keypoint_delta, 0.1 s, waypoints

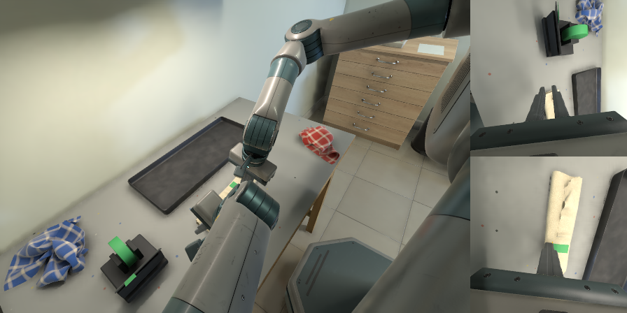R 2 574 465, -16 98 13, -77 -21 60, 0. L -100 508 281, -42 85 33, -67 -53 52, 18. Base. Camera 1378, -3 67 74, 100 5 0

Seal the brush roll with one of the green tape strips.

R499501501502501498502501498 L500500500 B500500500
